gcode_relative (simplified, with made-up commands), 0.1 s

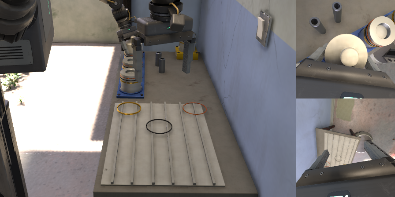R 416 -404 409, 0 0 -100, -97 -26 0, 110. L 494 598 99, 31 -40 -86, -78 -62 0, 99. Base. Camera 257 -1056 700, 17 86 -47, 98 -18 2

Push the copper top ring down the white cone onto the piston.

T2 G91 G1 X0.0 Y0.0 Z0.0 A0.0 B0.0 C0.0 S109.3
